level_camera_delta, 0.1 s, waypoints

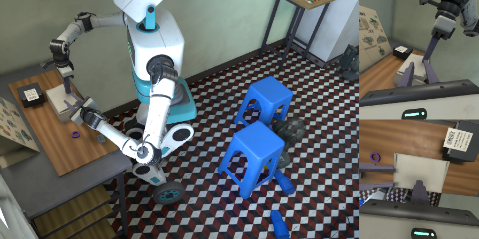R -472 1095 1191, -1 100 0, -58 0 82, 0. L -439 1075 1109, -64 22 73, 60 -45 66, 34. Base. Camera 1923, 6 73 69, 100 -8 0

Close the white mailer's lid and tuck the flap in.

R500524500500500499501 L438502470533495457500 B500500500
